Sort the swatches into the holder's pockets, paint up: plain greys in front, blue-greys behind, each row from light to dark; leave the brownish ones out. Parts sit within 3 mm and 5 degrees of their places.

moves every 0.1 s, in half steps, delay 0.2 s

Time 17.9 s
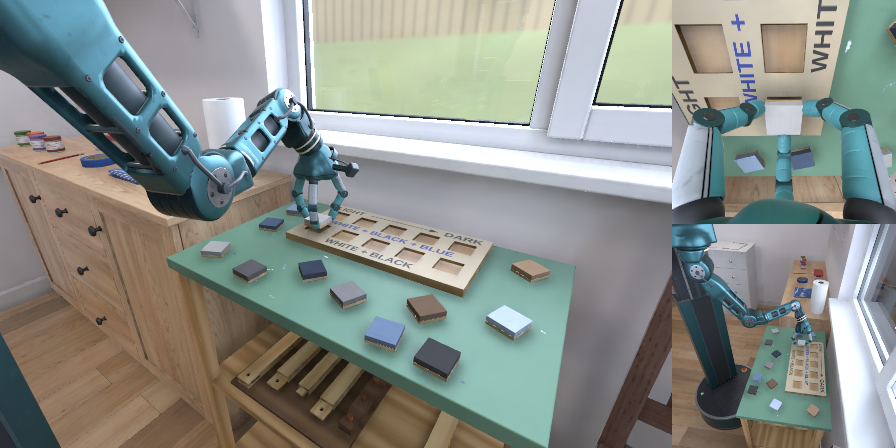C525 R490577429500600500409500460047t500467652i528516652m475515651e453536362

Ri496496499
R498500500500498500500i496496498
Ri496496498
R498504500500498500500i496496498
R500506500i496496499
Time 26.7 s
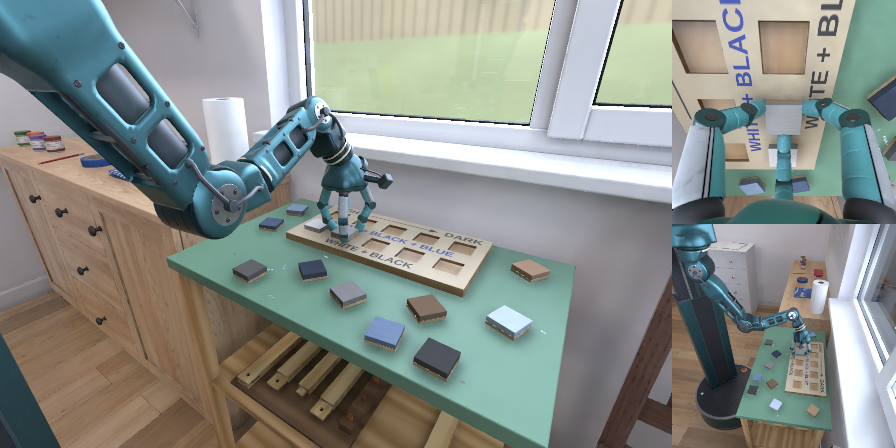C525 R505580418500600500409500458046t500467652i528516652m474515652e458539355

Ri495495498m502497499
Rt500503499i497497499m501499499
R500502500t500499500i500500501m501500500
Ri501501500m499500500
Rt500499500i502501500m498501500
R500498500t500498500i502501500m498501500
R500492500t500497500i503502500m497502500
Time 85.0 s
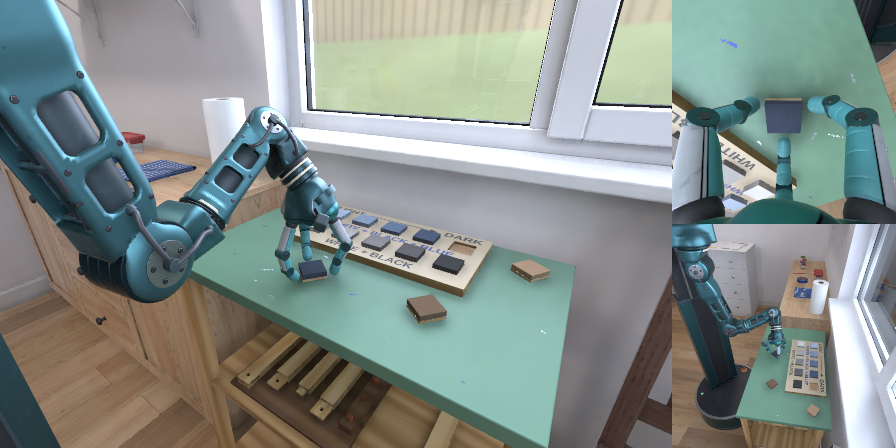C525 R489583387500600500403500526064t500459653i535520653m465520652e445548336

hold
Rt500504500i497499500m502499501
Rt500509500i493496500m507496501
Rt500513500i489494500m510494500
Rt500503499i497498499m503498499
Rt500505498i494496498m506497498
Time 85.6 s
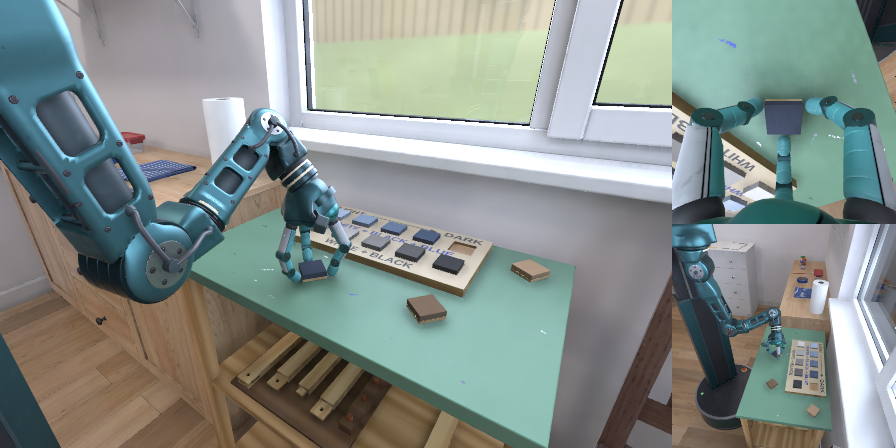C525 R489583387500600500403500526054t500466653i531518653m469518653e445548336

Rt500504498
R500498500t500506499i493496499m505497499
R500488500m503498499
R502476500i494496498
R512466502500498500500
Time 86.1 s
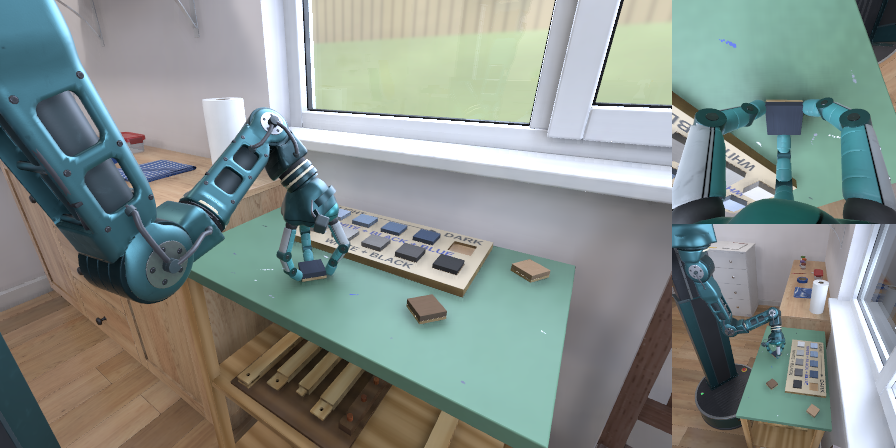C525 R489583387500600500403500526046t500468653i529517653m475515652e445548336

R524462505500494500500
R546464510500488500500
R566474513500482500500
R583486515500478500500
R593494518500476500500
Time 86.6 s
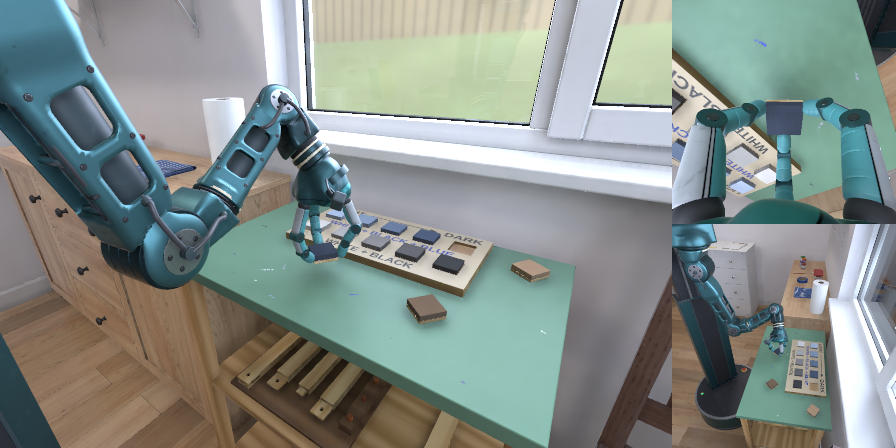C525 R496574388500600500402500520046t500468653i529517652m475515652e449547340

R597498520500474498500
R597500520500474498500
R597500520500474498500
R599500520502474498500
R599500520502474498500
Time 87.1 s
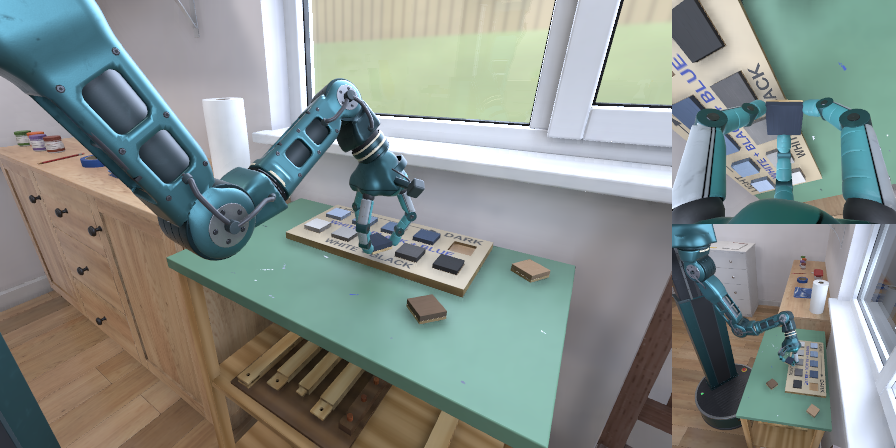C525 R521573393499600499400499497046t500468653i529517652m475515652e462541347

R599500520502474500500
R599502522502474498500
R597506522502474498500
R587510518502476498500
R573510515502480498500
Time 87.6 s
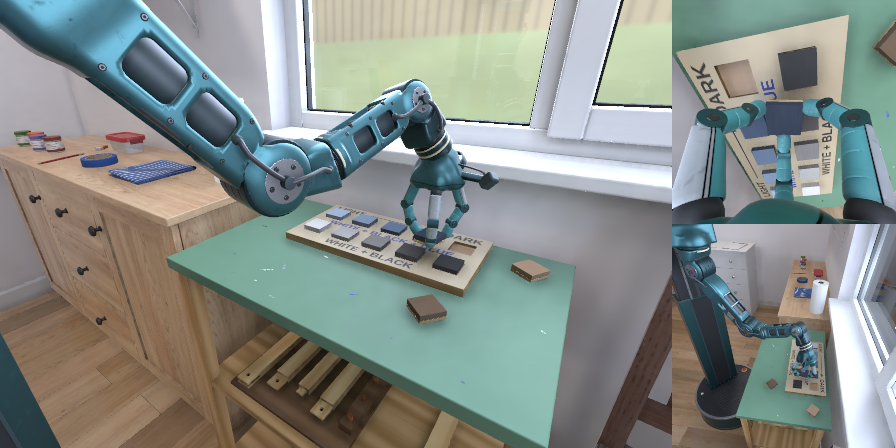C525 R548573399499600499404499473046t500468653i529517652m475515652e479530353

R552510512500486498500
R534510509500492498500
R516512505502496498500
R504512502i494495498
R498510500i494495498
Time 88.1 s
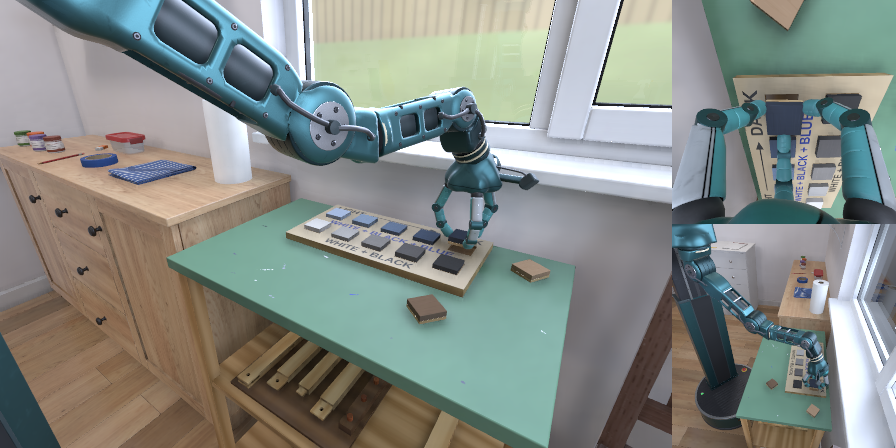C525 R563576402500600499408500460046t500468653i529517652m475515652e493515357

Ri494495498
Ri494495498
Ri494495498
Ri494495498
R500502502500498500500i495495498
R500506502500496500500i495495498
R500512502i495495498
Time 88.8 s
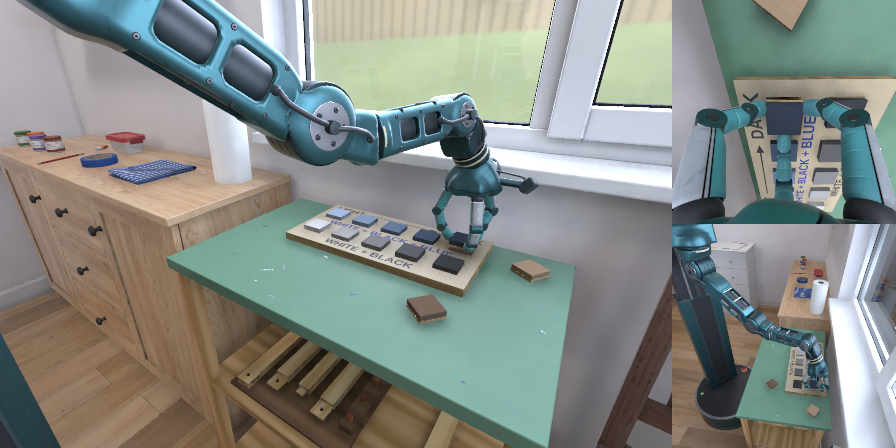C525 R563577402500600500408500460046t500468653i529517652m475515652e493516357

R500514500i495495498
R500510500i495495498
Ri495495498
Ri495495498
Ri495495498
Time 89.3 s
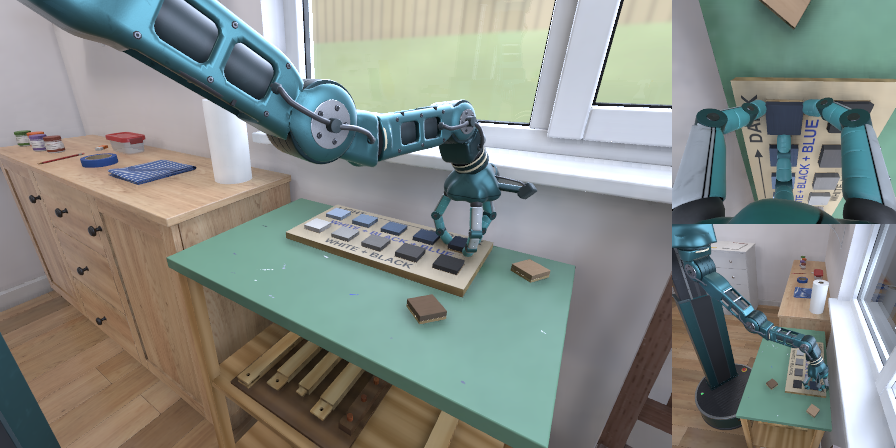C525 R563580402500600500409500458046t500468653i529517652m475515652e493515357

Rt500504499i496496499m502499500
R500502500t500501500i499499500m501500500
Rt500499500i501500500m499500500
Rt500499500i501501500m499501500
R500500500t500498500i502501500m498501500
R500496500t500497500i502501500m498501500
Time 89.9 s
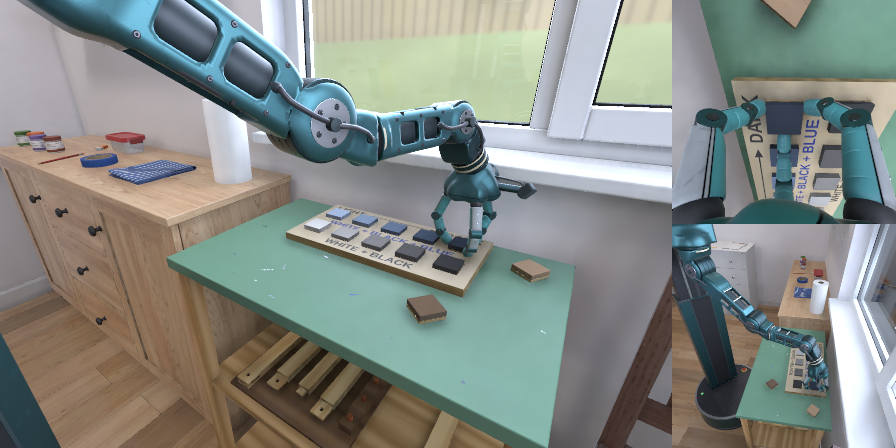C525 R563580402500600500409500458048t500467653i530517652m474515652e493515357

R500490500t500493500i505503500m494503500
R500478500t500489499i509505500m490506500
R498468498t500486499i513507500m486508500
R492462494t500487500i512507500m486508500
R482460489i507504500
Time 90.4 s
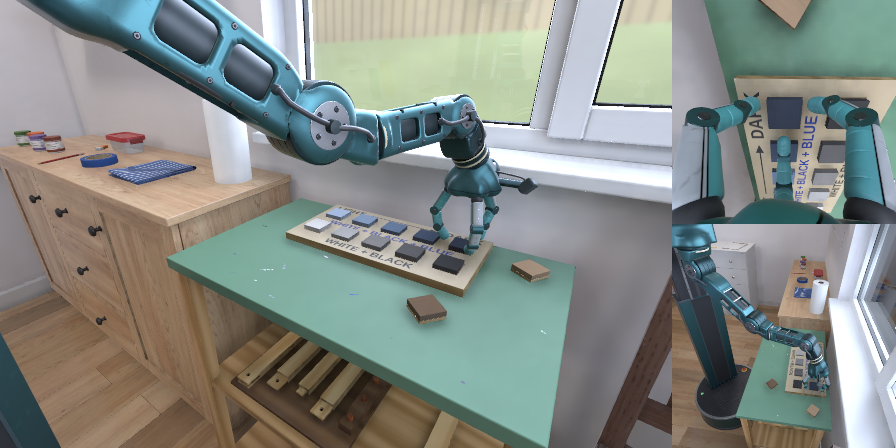C525 R563577402500600500409500458066t500457652i537521652m466520652e493516357

R465466479
R449472470
R435474461
R428474457
R424476453
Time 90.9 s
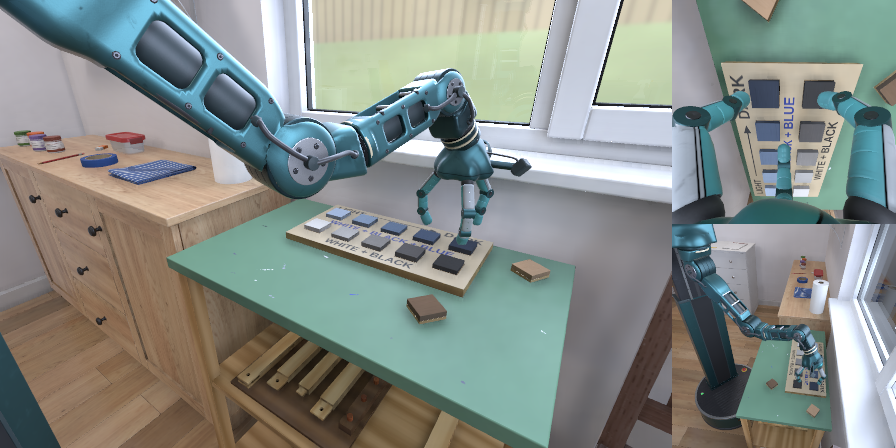C525 R554568397501600500409501458089t500447653i546526653m454526652e487524353

R422478453
R424478453
R424480453
R424480455
R426482455
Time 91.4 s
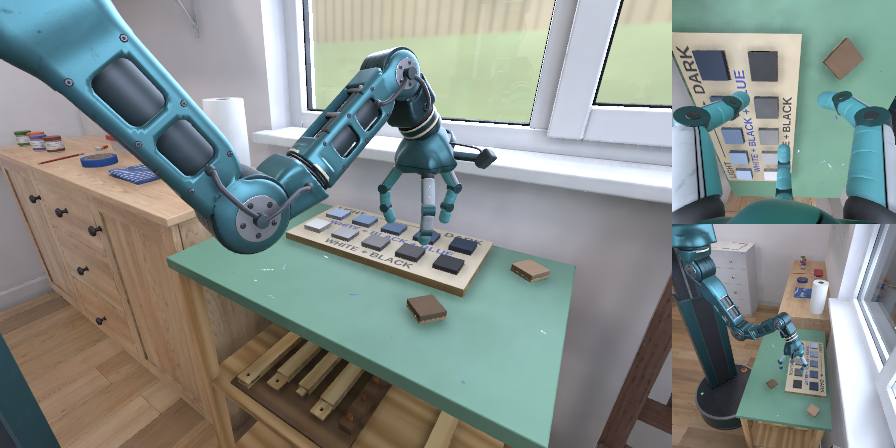C525 R532560383501600501409501458089t500447653i546526653m454526652e471539343

R432484459
R441488466
R459492474
R475494483
R488498494
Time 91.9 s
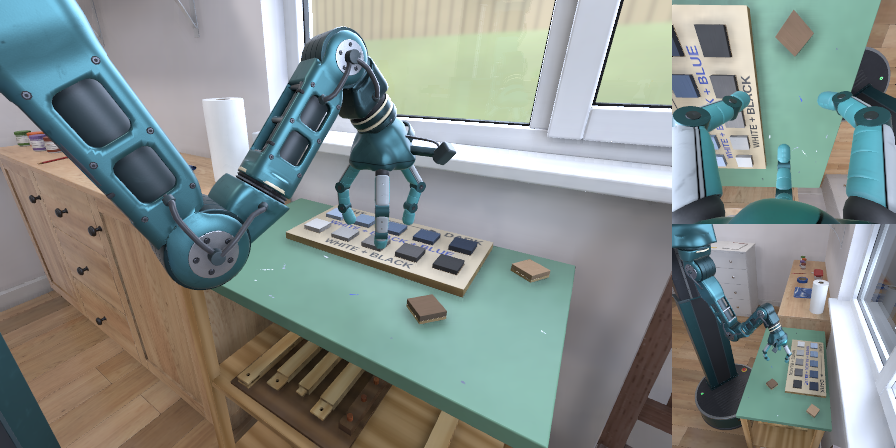C525 R516557374501600500409501458089t500447653i546526653m454526652e462544337

hold
hold
hold
hold
hold
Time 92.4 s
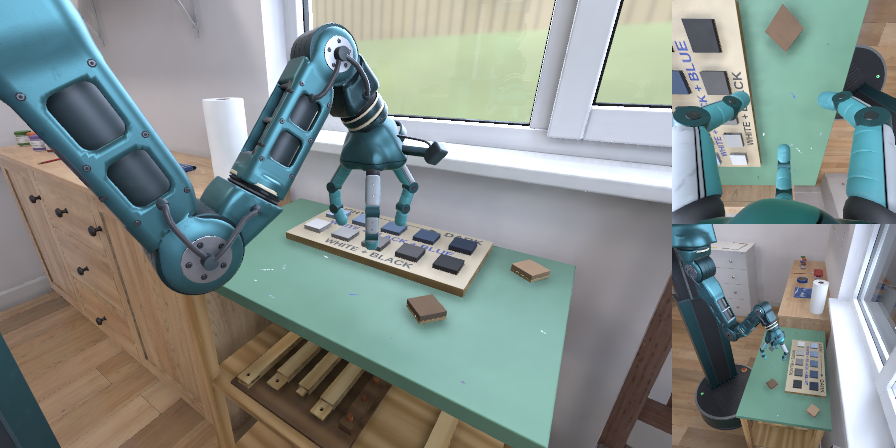C525 R514556372500600500409500458089t500447653i546526653m454526652e461545336

hold
hold
hold
hold
hold
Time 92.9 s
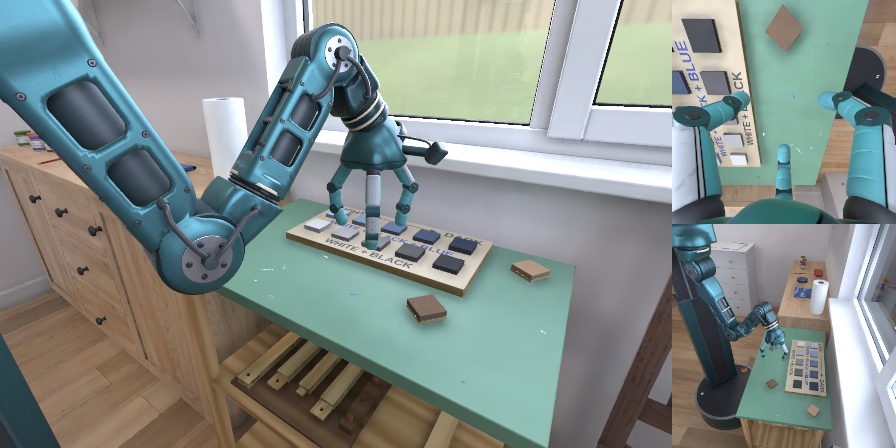C525 R514556372500600500409500458089t500447653i546526653m454526652e461545336

hold
hold
hold
hold
hold
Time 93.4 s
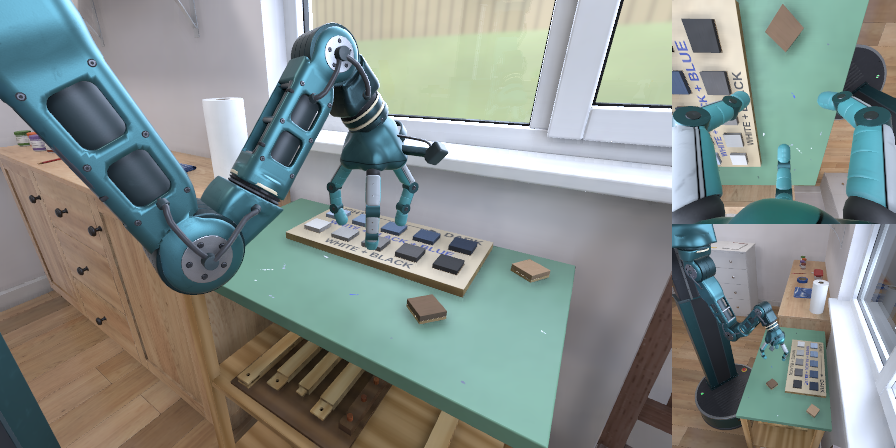C525 R514556372500600500409500458089t500447653i546526653m454526652e461545336

done
